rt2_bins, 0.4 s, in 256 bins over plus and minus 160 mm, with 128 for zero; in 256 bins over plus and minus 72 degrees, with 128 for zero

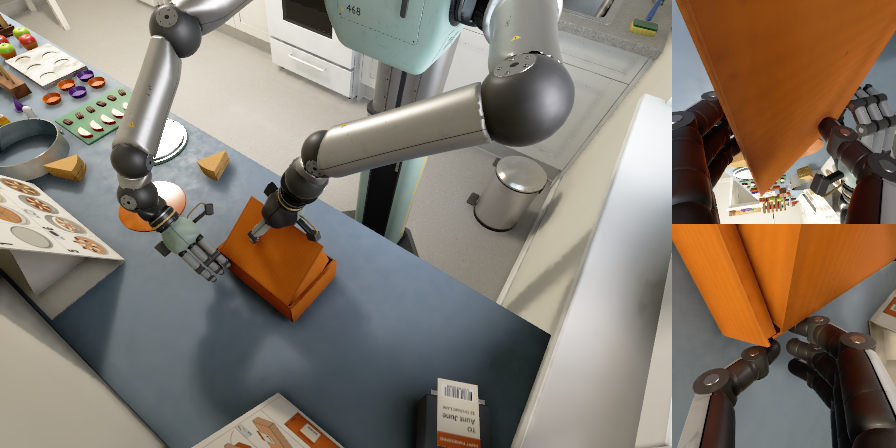R 639 -66 913, -8 70 -71, 27 70 66, 4, tips 0 -12 145, 23 10 147, 0 10 146, -23 10 146. L 517 -4 991, 13 -42 -90, 99 -4 16, 61, tips 0 40 145, 23 -37 147, 0 -39 147, -23 -38 147. Base. Camera 817 382 1672, -48 -32 -81, -59 81 3

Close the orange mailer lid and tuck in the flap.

0 128 128 128 128 128 128 246 128 128 128 128 127 128 128 128 128 128 128 128 117 128 116 136 127 129 126 128 129 128 128 127 128 128 128 128 128 128 128 128 128 128
